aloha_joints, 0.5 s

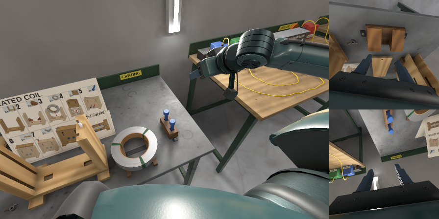R joints 62 86 -59 135 55 -65 56, 450 -327 386, 71 0 -70, 1 100 1, 60. L joints 41 85 -78 93 59 -31 21, 415 549 127, 45 15 -88, 8 98 20, 66. Torso joints 486. Base. Head -24 47. Camera 102 -33 674, 62 -28 -73, -41 -91 0
[0.722, 1.491, -1.366, 1.620, 1.022, -0.536, 0.363, 0.60, 1.083, 1.502, -1.025, 2.353, 0.962, -1.134, 0.979, 0.54, 0.486, 0.000, 0.000, 0.000, -0.427, 0.815]

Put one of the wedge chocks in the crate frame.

[0.682, 1.493, -1.388, 1.604, 1.324, -0.449, 0.240, 0.60, 1.083, 1.502, -1.025, 2.353, 0.962, -1.134, 0.979, 0.54, 0.486, 0.000, 0.000, 0.000, -0.427, 0.815]
